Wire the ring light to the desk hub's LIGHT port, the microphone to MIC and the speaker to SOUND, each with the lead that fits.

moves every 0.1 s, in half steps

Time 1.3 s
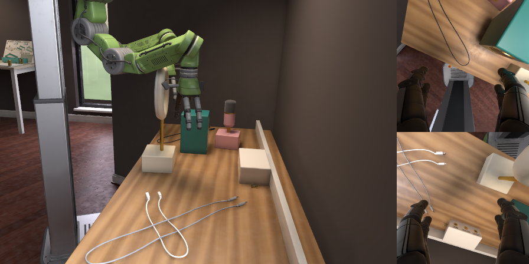C518 R491574518500600500468500595126t518426647i518574647m482574647r482426647e426529555 L465574626500600500532500405126t518574647i518426647m482426647r482574647e394527652

R498498501 L498498501
L498498501
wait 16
R499496502 L497500503500498500500t500499500i500501500m500501500r500499500
R505490505500492500500t500506500i500494500m500494500r500506500 L495500514500492500500t500494500i500506500m500506500r500494500
R517480508500482500500t500512500i500489500m500489500r500511500 L494500531500482500500t500488500i500512500m500512500r500488500
R537464513500468500500t500511500i500489500m500489500r500511500 L489500554500466500500t500489500i500512500m500512500r500488500
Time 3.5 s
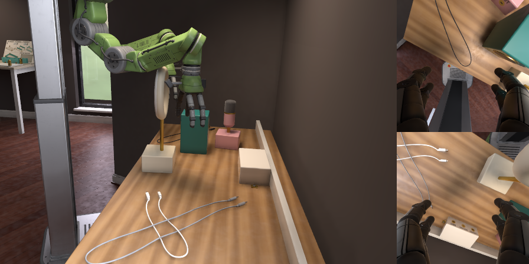C518 R494571519500600500459500591115t518435647i518565647m482565647r482435647e428528554 L465574631500600500542500409114t518565647i518435647m482435647r482565647e393528653

R551450520500454500500t500509499i500489499m500489499r500511499 L485500576500450500500t500491500i500511500m500511500r500489500
R559444536499440498500t500506500i500489500m500489500r500511500 L480500598500436500500t500494500i500511500m500511500r500489500
R560448555499432498500t500505500i500489500m500489500r500511500 L477502609500428500500t500495500i500511500m500511500r500489500
R549460576500428500500t500506500i500488500m500488500r500512500 L476504612502424499500t500495500i500511500m500511500r500489500
R535474592500428500500t500507500i500489498m500489498r500511498 L474502612502424499500t500493500i500511498m500511498r500489498
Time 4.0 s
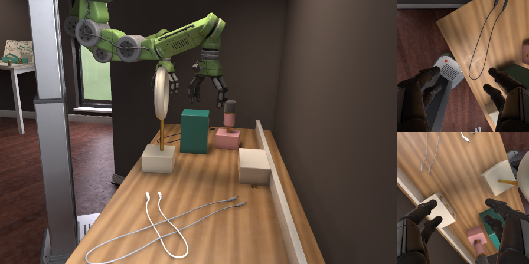C518 R510559533499600500414500551088t518445647i518549647m482549647r482451647e439518555 L460575658500600499588499452088t518555647i518451647m482451647r482549647e385531659

R525484603501428498500t500508500i500489494m500489494r500511494 L469502610502424501500t500492499i500511493m500511493r500489493
R516488608501428498500t500508500i500488488m500488488r500512488 L464502607501422502500t500491499i500512488m500512488r500488488
R498488604500428500500t500508498i500494493m500494493r500506493 L458502602502422501500t500491498i500512486m500512486r500488486
R478488597500430500500t500509494i500496493m500496493r500504493 L451504598502424501500t500491494i500511490m500511490r500489490
R463486578502438499500t500509491i500498496m500498496r500502496 L444504595502424501500t500491491i500511495m500511495r500489495
